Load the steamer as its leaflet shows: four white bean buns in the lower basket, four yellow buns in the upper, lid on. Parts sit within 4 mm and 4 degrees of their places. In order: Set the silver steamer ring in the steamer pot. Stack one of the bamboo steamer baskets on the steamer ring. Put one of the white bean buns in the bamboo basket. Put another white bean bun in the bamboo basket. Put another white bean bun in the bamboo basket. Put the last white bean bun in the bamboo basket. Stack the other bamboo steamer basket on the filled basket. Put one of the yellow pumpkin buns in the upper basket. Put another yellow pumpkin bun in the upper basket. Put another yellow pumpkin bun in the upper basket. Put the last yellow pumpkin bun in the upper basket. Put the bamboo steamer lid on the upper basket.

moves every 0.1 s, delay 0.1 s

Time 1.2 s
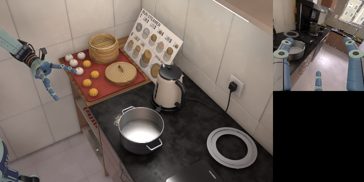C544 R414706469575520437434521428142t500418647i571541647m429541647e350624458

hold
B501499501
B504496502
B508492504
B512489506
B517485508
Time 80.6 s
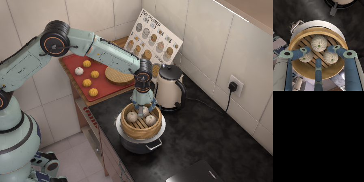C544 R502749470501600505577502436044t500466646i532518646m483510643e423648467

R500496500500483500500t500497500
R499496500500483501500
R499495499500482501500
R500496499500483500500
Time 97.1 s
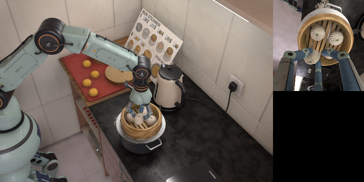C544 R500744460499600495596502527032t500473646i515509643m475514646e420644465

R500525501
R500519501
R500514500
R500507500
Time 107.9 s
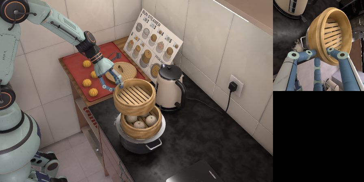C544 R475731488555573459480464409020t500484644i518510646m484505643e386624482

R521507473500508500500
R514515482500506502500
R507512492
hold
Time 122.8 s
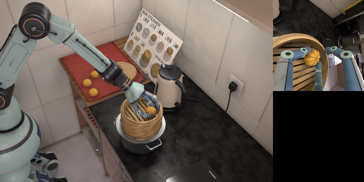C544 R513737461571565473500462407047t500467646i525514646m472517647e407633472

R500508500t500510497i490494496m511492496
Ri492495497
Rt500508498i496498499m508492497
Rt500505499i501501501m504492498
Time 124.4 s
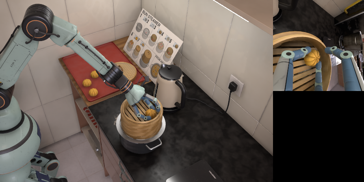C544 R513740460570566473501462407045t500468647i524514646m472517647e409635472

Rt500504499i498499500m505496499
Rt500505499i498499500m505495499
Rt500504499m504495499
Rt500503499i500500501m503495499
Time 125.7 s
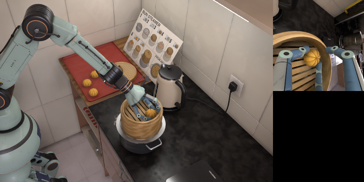C544 R513740460570566473501462407053t500463646i527516646m469520647e409635472

Ri503502501
Rm500499500
hold
hold
R498485500501498498500
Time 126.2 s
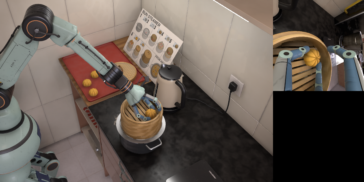C544 R513740460570566473501462407057t500463646i531518647m468519647e409635472

R495470501501496496500
R488462505500493495500
R480464511500490497500
R470476518500489501500
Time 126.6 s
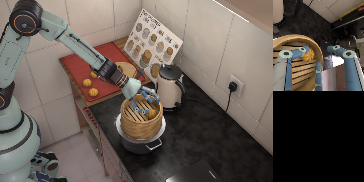C544 R510727462576562480506462408057t500463646i531518647m468519647e401629471

R462490524500488505500
R458501527500488507500
R458509527501488508500
R459514527501488509500
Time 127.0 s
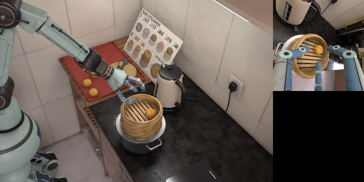C544 R493724474574567493525464410057t500463646i531518647m468519647e386621470

R460517528501489510500i501500500
R460518530502488511500
R462518530502488511500
R465519531503488512500
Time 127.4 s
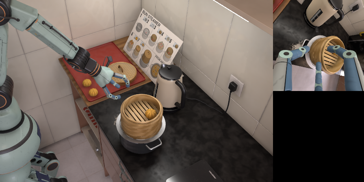C544 R475731487564577507545470416057t500463646i532518647m468519647e378619471

R467518534504489513500
R469519536505490513500
R471518537505490514500
R474518540506491516500
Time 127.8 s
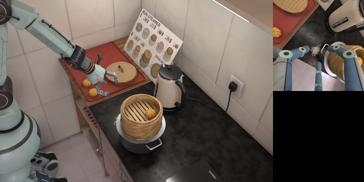C544 R461739502547586521562485423057t500463646i532518647m468519647e377619472

R477518540505492517500
R479518540503492516500
R482518540500491516500
R484519537496489514500
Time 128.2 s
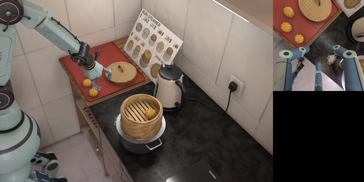C544 R450747520523593530572504431057t500463646i532518647m468519647e384622477

R486520533493488512500
R488521529490488509500
R490523525488490507500
R491527522488491505500
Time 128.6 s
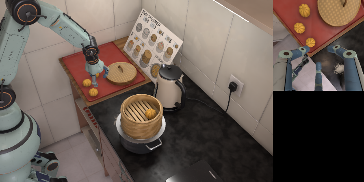C544 R444756534502598519582509444057t500463646i532518647m468519647e393628487

R493531517487493503500
R496531511488496501500
R498528506490498500500
R500517503495499500500
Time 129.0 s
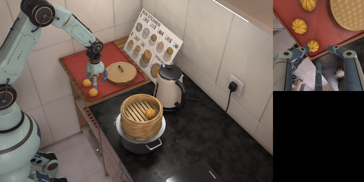C544 R441770540497600501586503450057t500463646i532518647m468519647e401639500

R500506501
hold
hold
hold
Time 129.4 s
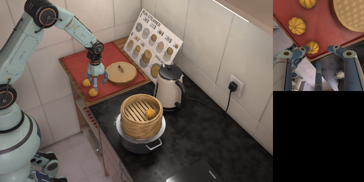C544 R441773540497600498587502450057t500463646i532518647m468519647e403642503

R499509502t500496500i503502500m497502500
R497518504
R498521504499499501500i503502500
R499520503
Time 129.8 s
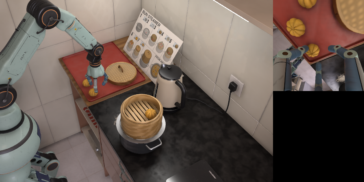C544 R440778541496600498587502450063t500460646i534519647m466520647e404644505

R500517501m499500500
R500513500
R500507500
R500502500
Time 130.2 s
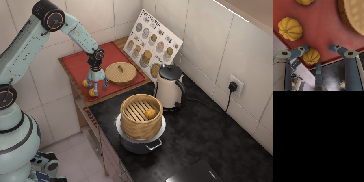C544 R440784541496600497587502451065t500460646i535520647m465520647e407649509

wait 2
Rt500506500i495497500m505497500
Rt500512500i490494500m510494500
Rt500512500i490494500m511494500
Rt500512500i490494500m511494500
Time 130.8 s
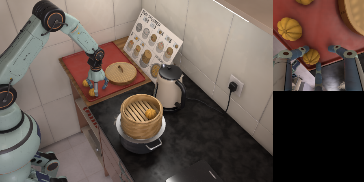C544 R440785541496600497587502451055t500465646i531518647m469518647e407650509

Rt500501499i499500499m503497498
Rt500504498i497498498m506493497
Rt500507496i494497496m510490494
Rm509491496
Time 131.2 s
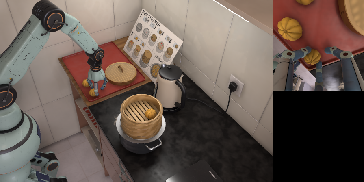C544 R440784541496600497587502451045t500468647i524514646m473517647e407650509

Rt500510497i493496498m510491496
Rm508490497
Ri498499500
hold
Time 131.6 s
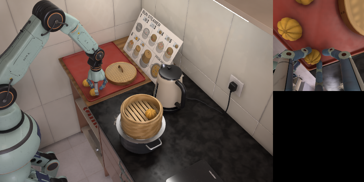C544 R440785541496600497587502451036t500470646i517510643m476517646e407650509

hold
R500485499501501500500
R501471497
R503463489500503500500m505490497
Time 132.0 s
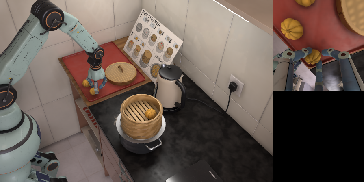C544 R440780541496600498587503450034t500471646i516509643m477516646e406648508

R506462480500506500500
R509463471500508501500
R511466465499509501500
R512471461498510501500
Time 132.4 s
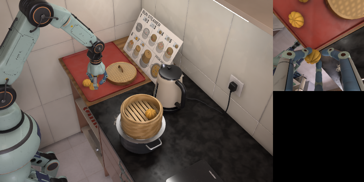C544 R443764531496600499582503442034t500471646i516509643m476515646e401637497

R514473460499511501500
R515475459499511501500
R517476459498510500500
R520476460499511500500
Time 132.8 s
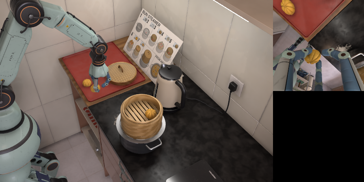C544 R449752513494600499571503430034t500472646i516509643m476515646e397630486

R522476462499512500500
R525476463499512500500
R528477464499511500500
R530478467499511500500
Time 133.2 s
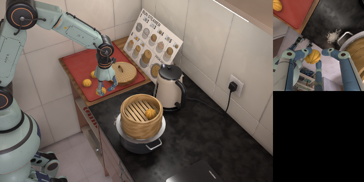C544 R459741496494600500558503418034t500472646i516509643m476515646e395627478

R531478468499511500500m505490497
R534478469499511500500
R535479470500510500500
R536480471500509500500
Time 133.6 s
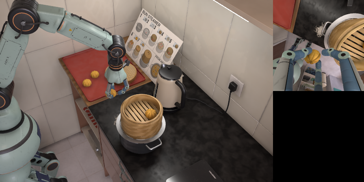C544 R473731482494600501543503410034t500471646i516509643m476514646e399628473

R536482472500509499500
R536486472499509498500
R533493474499508497500
R525505481500506498500
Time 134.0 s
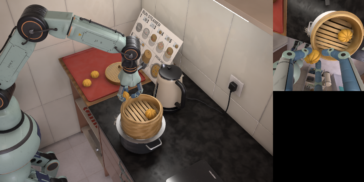C544 R489725470495600501531503405034t500471646i516509643m475513646e408633468

R515514489500504500500
R507512495
hold
hold
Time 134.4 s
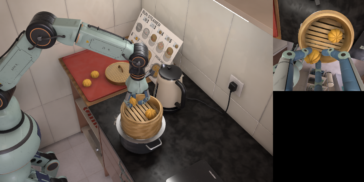C544 R495729465496600502526503404034t500471646i516509643m475513646e414639466

hold
hold
R503511501
R504522502
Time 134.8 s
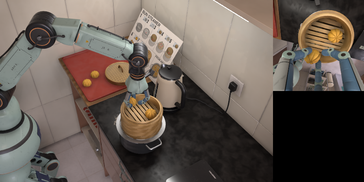C544 R495729465496600502526503404034t500471646i516509643m475513646e414638466

R504525502499499500500
R502522501
R500519501
R500514500
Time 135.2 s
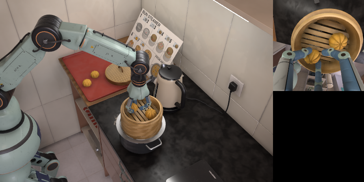C544 R496740466496600501527502404034t500471646i516509643m475513646e418642466

R500507500
hold
R500500500
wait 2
Rt500494500m497502499
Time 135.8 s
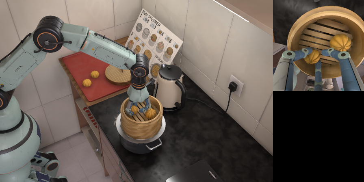C544 R496742466496600501527502404034t500471646i516509643m475513646e419643466

Rt500495500m498501499
Rt500495500m498501499
Rt500495500m496502500
Rt500498500m495503501
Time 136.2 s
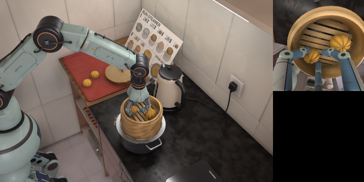C544 R496742466496600501527502404039t500466646i516509643m473515645e419643466

Rt500501500m495503501
Rt500501500
Rt500500501m498502501
hold
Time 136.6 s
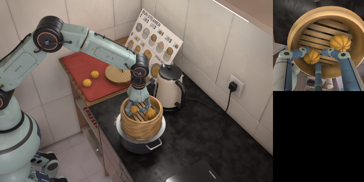C544 R496742466496600501527502404044t500465646i516509643m468518646e419643466

hold
R499484500
R498468501500498498500
R494460509500495497500t500499500
R489461519500491497500
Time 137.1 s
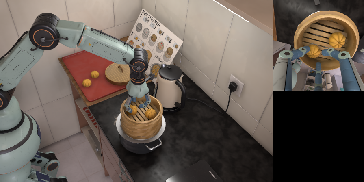C544 R495733466498600501529501404045t500464647i516509643m468519647e416640466

R482477532500488500500t500498500
R476496542500485502500
R475509545501484503500
R475517544501484503500
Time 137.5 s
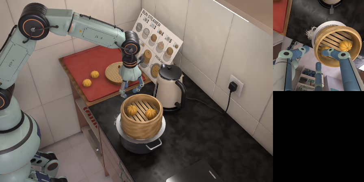C544 R487726482499600500548501412046t500463647i516509643m468519647e407633471

R475520544501483502500
R475520544501483501500
R475521544501482501500
R475521543501482500500
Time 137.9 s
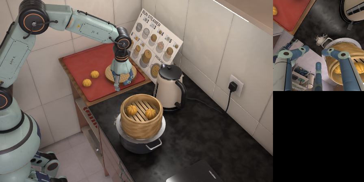C544 R476735501496600500569503427046t500462647i516509643m468519647e404632478

R475521543501482500500
R475521544502482500500
R475520543502482500500
R475520543502482500500
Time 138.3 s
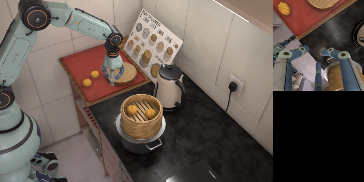C544 R465744521496600500586503449046t500462647i516509643m468519647e402634486

R475521544502482500500
R475521545502482499500
R475521544502483499500
R474521544502483500500
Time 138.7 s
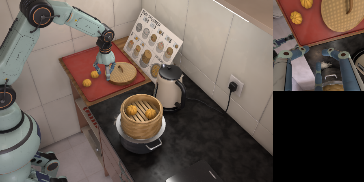C544 R454753541497600501597503475046t500462647i516509643m468519647e401637496

R475520543502484500500
R475521543502485500500
R477521541502486500500
R478522538503488499500
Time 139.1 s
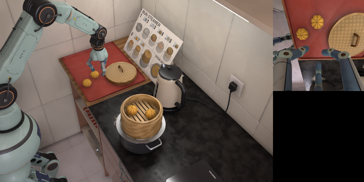C544 R443763560497600502600503498046t500462647i516509643m468519647e400643507

R483523529502491499500
R488522520501494500500
R494513511
R498504504501499500500
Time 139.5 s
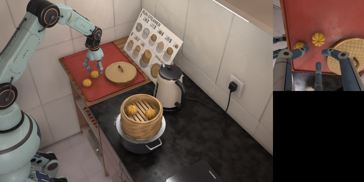C544 R436772571497600503599502511046t500462647i516509643m468519647e400650516

hold
hold
hold
R500510499t500497500i519511504m497502500
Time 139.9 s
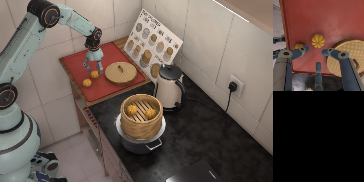C544 R436772572498600504599502511046t500462647i516509643m468519647e400651517

R500519498
R500522499
R500520499
R500517500
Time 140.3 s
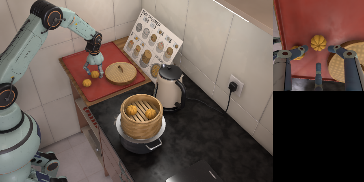C544 R436780571497600503599502511064t500460647i533519647m465520647e402654519

R500514500
R500508500
hold
hold
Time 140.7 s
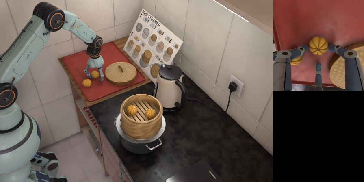C544 R436785571497600504599502511065t500460647i535520647m465520646e403658521

hold
Rt500512500i490494500m510494500
hold
Rt500513500i489494500m510494500
Rt500502499i498498499m504497500
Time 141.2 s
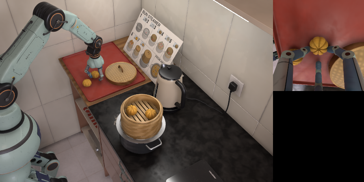C544 R436785571498600504599502511050t500467647i529518647m472516647e403658521

Rt500504498i495495498m502499499
Rt500507497i491492496m505497497
Rt500510497i489491495m507496496
Rt500509497
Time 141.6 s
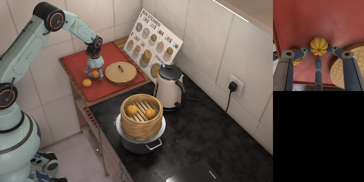C544 R436785571498600504599502511044t500469647i527518647m477513645e403658521

Rt500510497i490490496m505497499
hold
Ri492489497
hold
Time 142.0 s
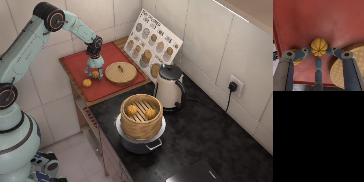C544 R436785571498600504599502511036t500471646i524517646m483510643e403658521

hold
R503485496
R506471491501501500500
R513466481500504500500
R519469472499507501500
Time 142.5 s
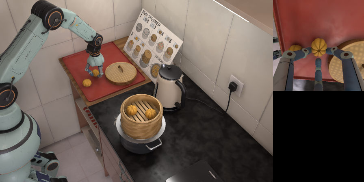C544 R438778569498600504599502510035t500472646i524516646m484509643e402653518

R523472466499508501500
R526474462499509501500
R526477461499509500500
R528477460499510500500i494490497
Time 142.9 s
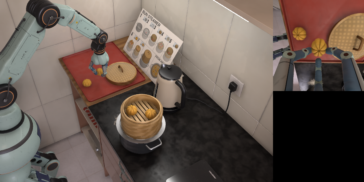C544 R447766555497600504600503499034t500472646i524516646m484509643e403644507

R527478460499511500500
R527477460500511500500
R527477460500511500500
R527478460499511500500
